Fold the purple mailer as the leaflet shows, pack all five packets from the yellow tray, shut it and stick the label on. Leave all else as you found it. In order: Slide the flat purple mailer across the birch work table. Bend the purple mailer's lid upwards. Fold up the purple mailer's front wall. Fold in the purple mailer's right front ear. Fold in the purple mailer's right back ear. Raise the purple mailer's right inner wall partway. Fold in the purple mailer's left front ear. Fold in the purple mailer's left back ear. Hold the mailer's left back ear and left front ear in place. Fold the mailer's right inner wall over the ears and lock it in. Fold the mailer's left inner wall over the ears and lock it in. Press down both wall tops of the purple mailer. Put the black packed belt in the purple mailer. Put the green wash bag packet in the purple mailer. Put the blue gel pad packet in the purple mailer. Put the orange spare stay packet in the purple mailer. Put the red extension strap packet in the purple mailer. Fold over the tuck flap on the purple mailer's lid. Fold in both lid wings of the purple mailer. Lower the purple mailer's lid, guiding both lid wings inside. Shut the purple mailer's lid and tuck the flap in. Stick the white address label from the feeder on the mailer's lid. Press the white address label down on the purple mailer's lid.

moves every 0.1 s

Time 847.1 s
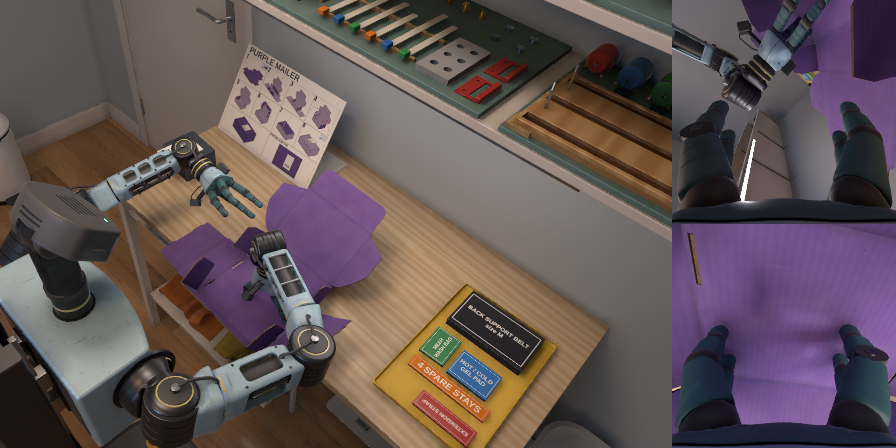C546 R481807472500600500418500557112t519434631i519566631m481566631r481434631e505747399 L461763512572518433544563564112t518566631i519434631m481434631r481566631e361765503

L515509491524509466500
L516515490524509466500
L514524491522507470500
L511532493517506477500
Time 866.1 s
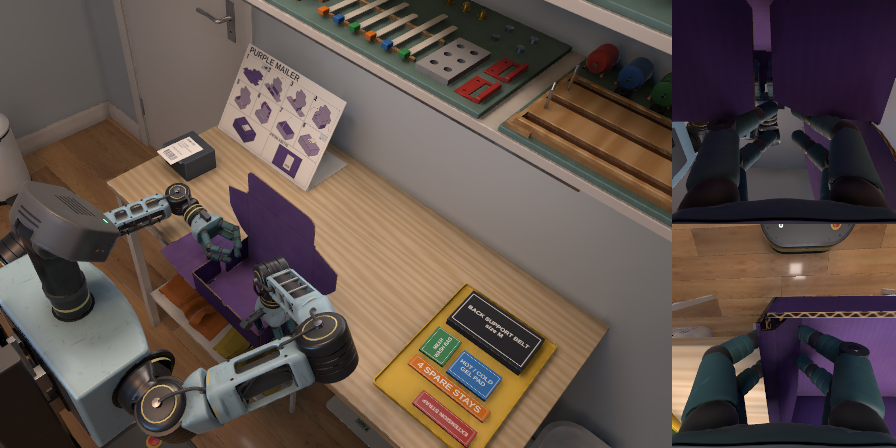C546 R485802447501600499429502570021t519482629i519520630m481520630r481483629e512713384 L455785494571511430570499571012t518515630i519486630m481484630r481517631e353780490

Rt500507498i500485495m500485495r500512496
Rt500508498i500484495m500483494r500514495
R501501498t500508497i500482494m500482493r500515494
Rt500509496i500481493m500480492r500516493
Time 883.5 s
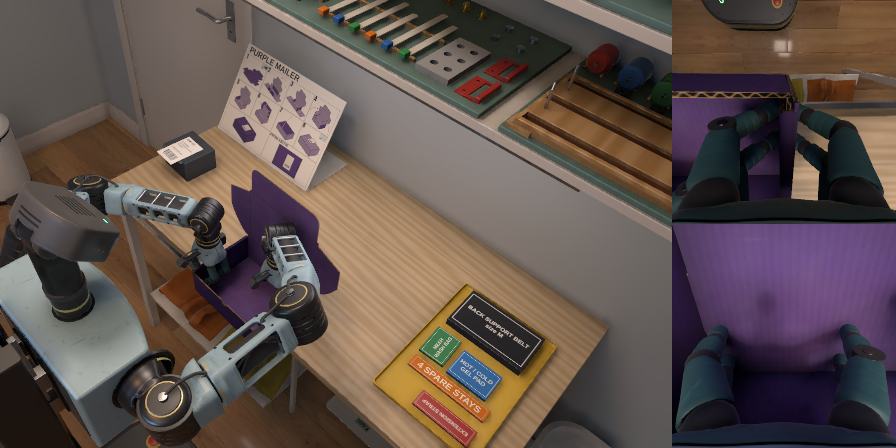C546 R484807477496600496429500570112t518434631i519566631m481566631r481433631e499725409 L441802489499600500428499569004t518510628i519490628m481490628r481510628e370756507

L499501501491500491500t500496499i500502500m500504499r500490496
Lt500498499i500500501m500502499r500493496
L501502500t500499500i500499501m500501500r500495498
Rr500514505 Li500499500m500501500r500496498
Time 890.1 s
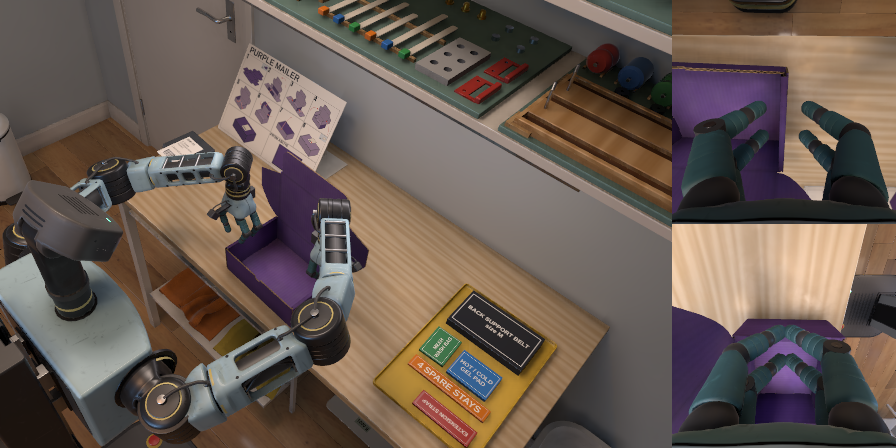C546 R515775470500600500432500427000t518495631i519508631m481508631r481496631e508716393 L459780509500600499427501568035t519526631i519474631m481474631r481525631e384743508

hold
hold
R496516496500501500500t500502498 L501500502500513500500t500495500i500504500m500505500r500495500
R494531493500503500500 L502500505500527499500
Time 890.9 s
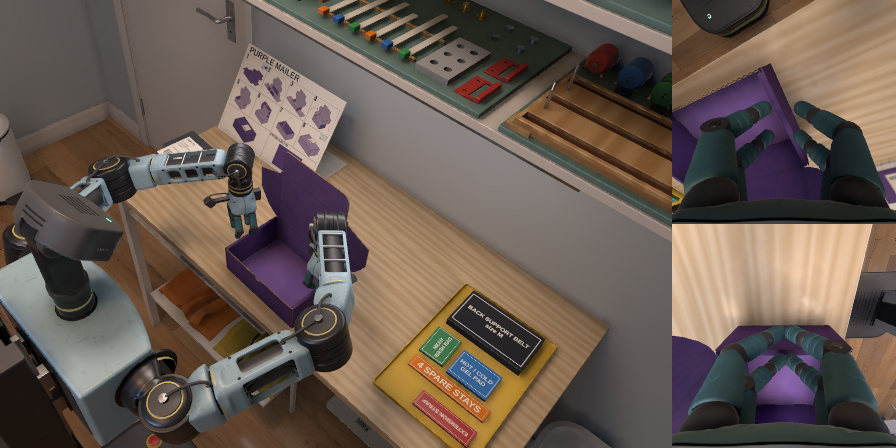C546 R513784468500600500430500429000t518495630i519507631m481508631r481496631e510719392 L460780512500600499469501595021t519517631i519480631m481482631r481518631e385742508

Rm500496498 L503500508501545499500t500495500i500504500m500505500r500496500
Rt500502499 L503500509501545499500t500495500i500504500m500505500r500496500
L503500509500545499500t500495500i500504500m500505500r500496500
L503499509500545499500t500495500i500504500m500505500r500496500
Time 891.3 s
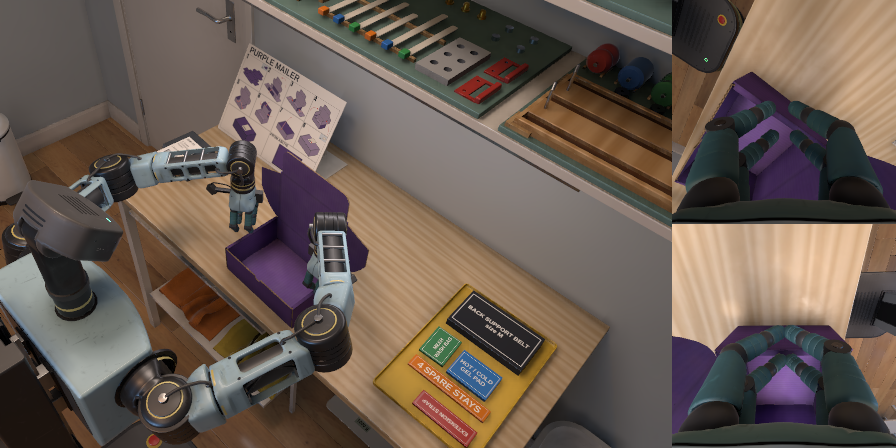C546 R513784468500600500430500429000t518494630i519507631m481508631r481496631e510719392 L461780515500600499517501598011t519511631i519484631m481487631r481514631e386740508

L503500508500545499500t500495500i500504500m500505500r500496500
Rr500503498 L503502508501544499500t500495500i500504500m500505500r500496500
L503509507501540499500t500495500i500499500m500505500r500496500
R499501499 L502516506501533499500m500505500r500496500
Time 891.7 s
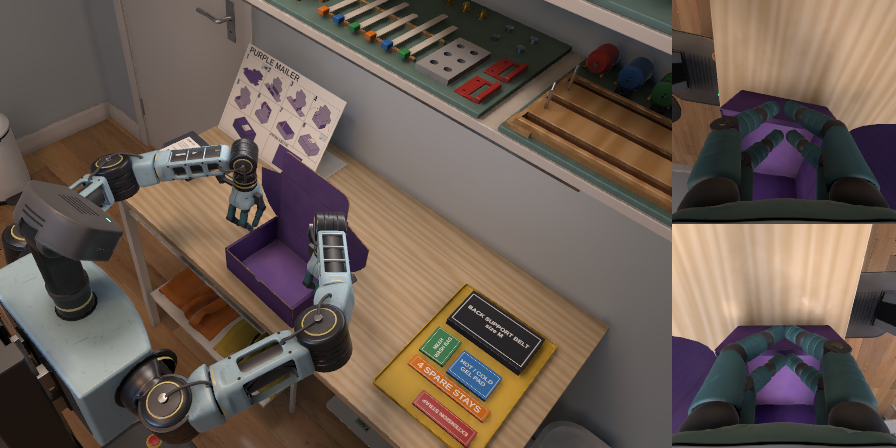C546 R513784468500600500430500429000t518494630i519507631m481508631r481495631e510719392 L463782518500600499559501581002t519505631i519487631m481493631r481510631e387739508

R499505499t500502499 L501519503500522500500r500496500
R499510500i500497498 L500519501500512500500i500501500m500502500r500499500
R499513500 L500518499t500493496i500512496m500511494r500489495
R499516500 L500519499t500484491i500525488m500523486r500477487
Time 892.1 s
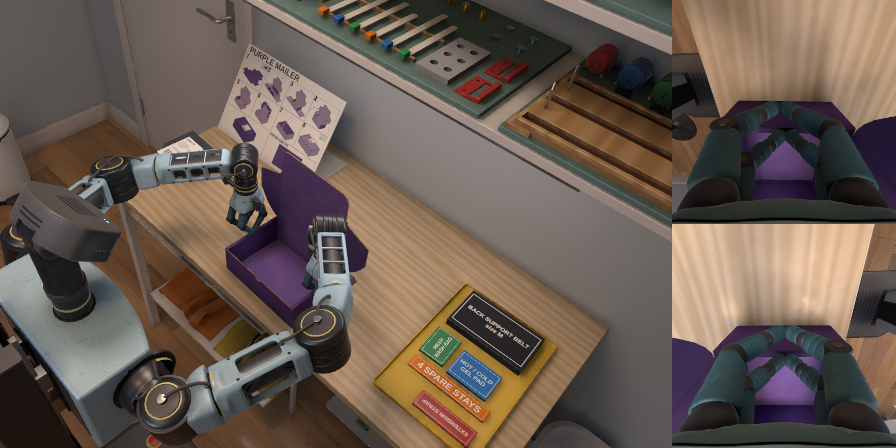C546 R513785468500600501430501429000t518495630i519508630m481508630r481495630e510720392 L463785518501600499570500571000t519502630i519489630m481496630r481508630e387740508

Lt500478485i500534478m500533475r500466476
R500515501499500500500m500498499 L501517500t500483490i500526484m500527482r500472483
Lt500491494i500517491m500517490r500482490
Lt500498498i500507496m500507496r500492496
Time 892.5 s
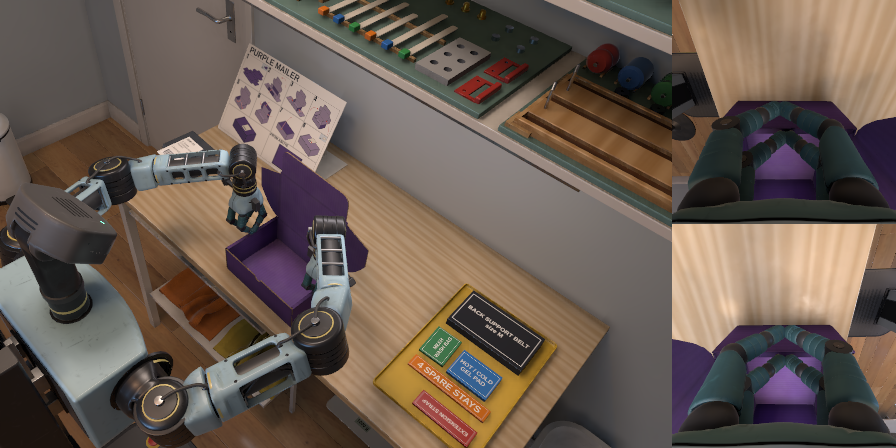C546 R513786468500600502429501429000t518495630i519508630m481508629r481495630e510720392 L463786518502600499570499571000t519501629i519491630m481497629r481507629e387741507

Lt500503501i500499500m500499500r500499500
R500512501 L501514501r500500501
R500502500 L501503501i500499500m500498501
R501489500 L500490501t500496498i500506497m500504499r500495499
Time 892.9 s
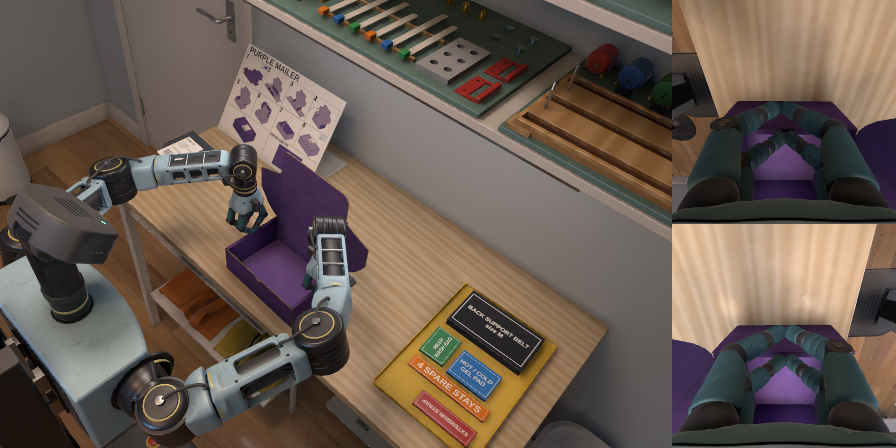C546 R513786468500600502429501429000t518495630i519508630m481508629r481495630e510720392 L463786518502600498571500571000t519504630i519489630m481496628r481507628e387741507

R501477500 L500478501t500487492i500521488m500517489r500482490
R500467499 L499468501t500479485i500532478m500529477r500471478
R498469497 L497469498t500504502i500497502m500494503r500507503
R497480496 Lt500506503i500496503m500492503
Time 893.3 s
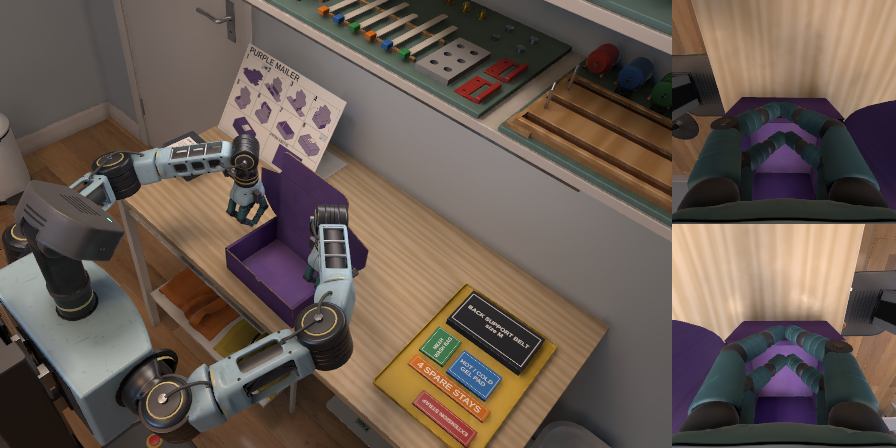C546 R513778468500600501430500429000t518495630i519508630m481509630r481495630e510717391 L463778518500600499570501571000t519503629i519490629m481495628r481508629e388738508

Lt500506503i500496503r500508503
Li500498501m500496502r500504501
Rm500496499 Lt500501500i500501500r500500501
Lt500499500i500503500
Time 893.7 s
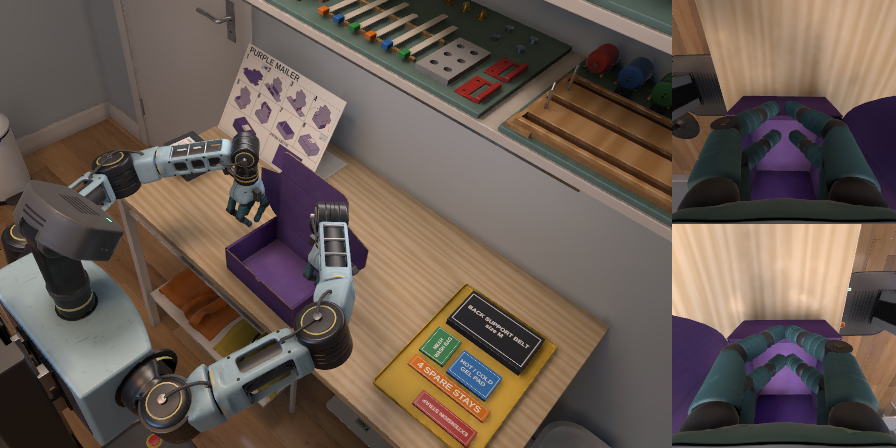C546 R513777468500600500430500429000t518495630i519508630m481509630r481495630e509716391 L463777518500600499570501571003t519507631i519488631m481489631r481513631e388737508

R501497495t500501500i500497499m500497499r500502499e500497499 L496497501t500502500i500498500m500497500r500503500
R513487481t500486505i500511504m500511504r500488504e504492485 L481487510499498500500t500509501i500492501m500491501r500509501
R528478463500501500500t500463506i500540506m500539506r500458506 L465477520498494500500t500522501i500480501m500480501r500519500e472489511
R542481448500503500500t500445501i500555501m500554501r500441501 L451475525494485501500t500527500i500475500m500475500r500523500e461485514
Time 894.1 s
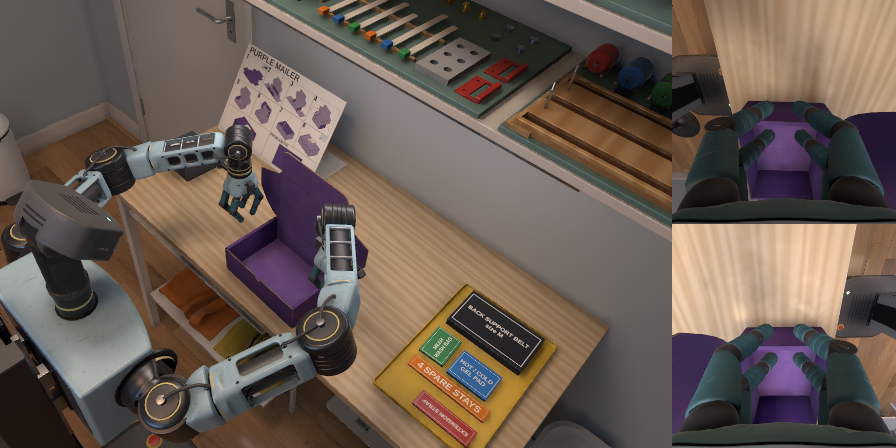C546 R519773462500600500429500429039t518472636i519527636m481527636r481475636e511714387 L457773522500600498568501573027t519521632i519478632m481478632r481524632e385736509

R550491440500506500500t500452496i500550497m500549497r500448497 L444480524489476503500t500523499m500479499r500519499e458490512
R555503437500507500500 L444488522486469504500t500513499r500511499e458496509
R558510436499508500500i500514496m500514496 L446494520484466504500m500495499e459497507
R559514436499509500500m500505498r500495498 L447498519483464504500e459498505
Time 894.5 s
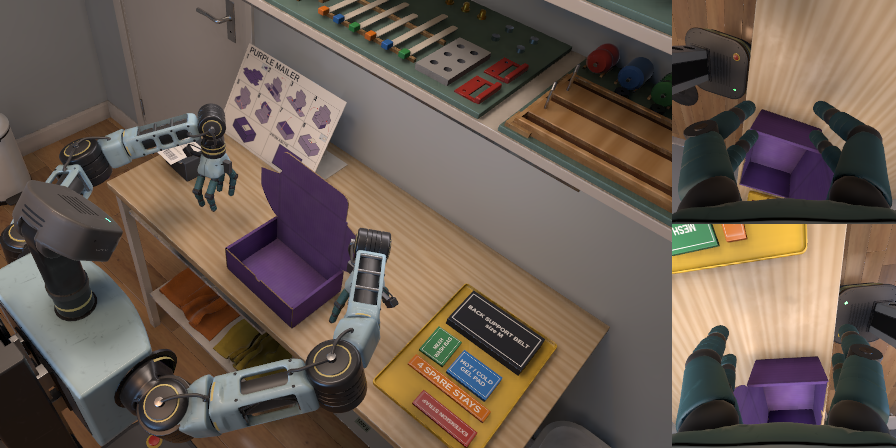C546 R534772447500600501425501434112t518434631i519566632m481565632r481434632e515714371 L442769527501599486546512588060t519538631i519462631m481462631r481538631e371733512

R558515436499509500500i500501499m500501499r500499499 L447499518483464504500r500499500e459499503
R558515436499509500500 L447499518483464504500r500499500e460500501
R558515435500508500500 L448499518483464504500
R559515436500508499500t500501500 L448499518483464504500
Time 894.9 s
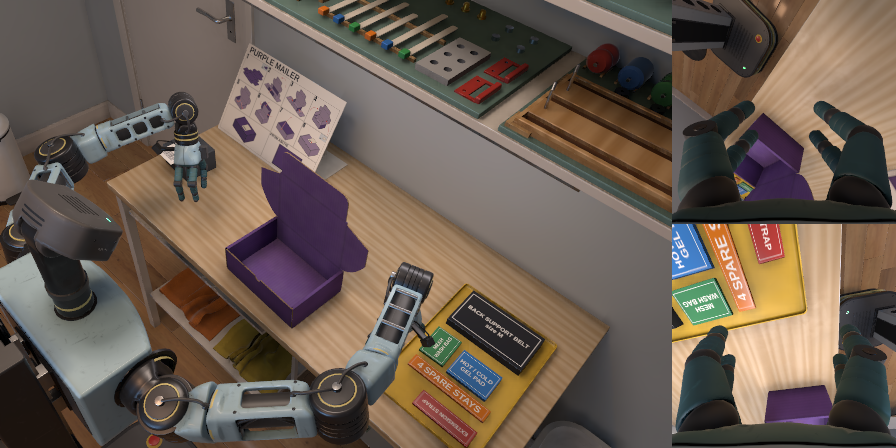C546 R555778426499600501419500442112t518433631i519567631m481566631r481434631e516718360 L424769533508594468505532595061t519539631i519462631m481462631r481538631e357733512

R559515436500508499500 L448499517483464504500
R558515436499509499500 L448499517483464504500
R555514439499509499500 L450498516484466504500
R540510454 L463499512488475503500
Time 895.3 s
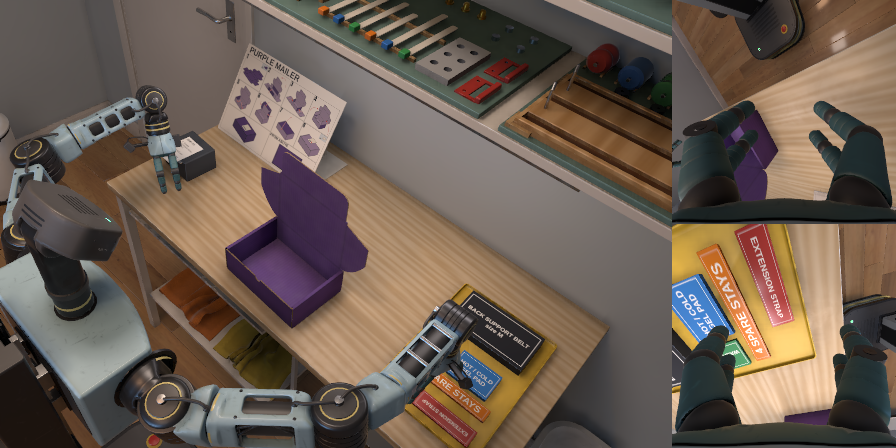C546 R574782407499600501414499450112t518434631i519567631m481566631r481434631e517722356 L409769537520588456469548582061t519539631i519462631m481462631r481538631e344734510

L478499507493485502500
R510502489
hold
hold
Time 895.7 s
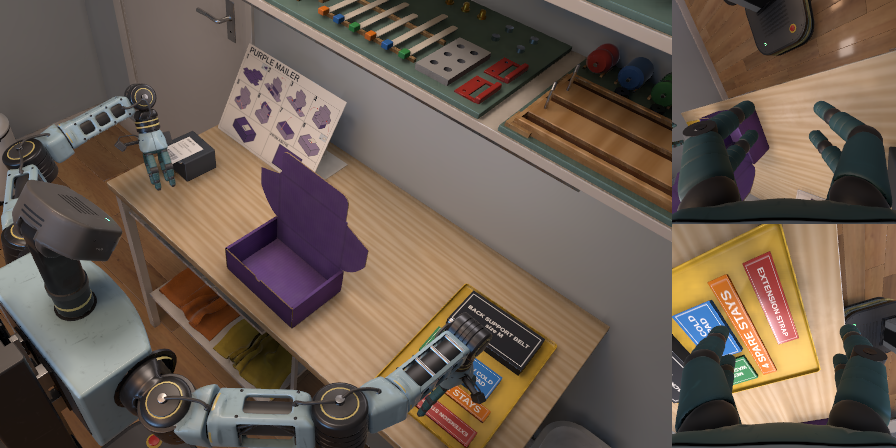C546 R578783403500600500413500451112t518434631i519567631m481566631r481434631e517723357 L405768539523586455461551577061t519539631i519462631m481462631r481538631e340733508

hold
R499499499
B503494506
B510484515
B517472526
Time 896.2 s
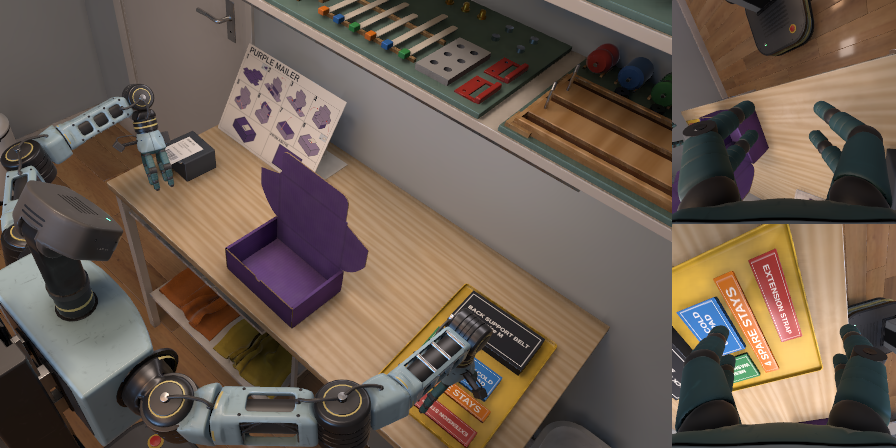C546 R579782404500600500413500450112t518434631i519567631m481566631r481434631e521723358 L404769538523586455461551577061t519539631i519462631m481462631r481538631e341733507

B523462534
B528454542
B532448548
B534446551
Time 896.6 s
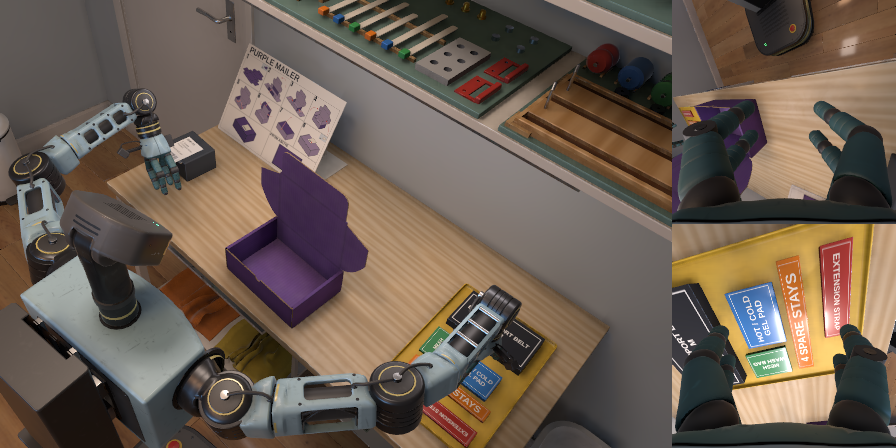C546 R599783423500600500420500440112t518434631i519567631m481566631r481434631e545723369 L409768534528586458451551571061t519539631i519462631m481462631r481538631e350734496

B534446550
B533449548
B529454543
B524461536
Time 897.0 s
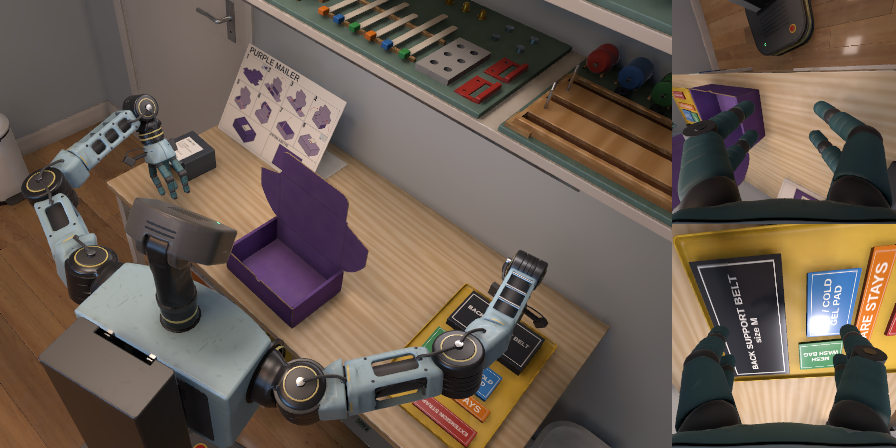C546 R618784447500600500429500429112t518434631i519567631m481566631r481434631e571723386 L415768531534586462442551564061t519539631i519462631m481462631r481538631e360733484

B517471527
B511482517
hold
hold
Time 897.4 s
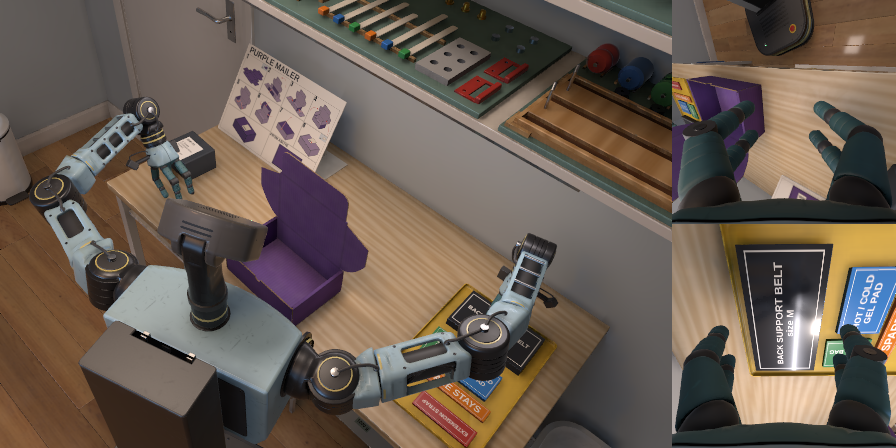C546 R625783458500600500433500425112t518434631i519567631m481566631r481434631e581723394 L417768529536586464438551560061t519539631i519462631m481462631r481538631e365733479

hold
hold
hold
hold
